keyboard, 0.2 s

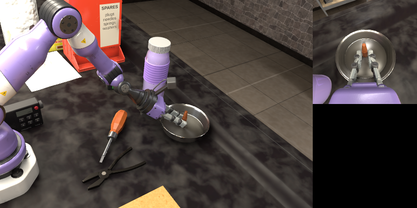R 135 535 587, 85 53 7, 8 0 -100, 14. Camera 575, 7 63 77, 99 -11 0

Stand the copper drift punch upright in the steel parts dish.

> z21
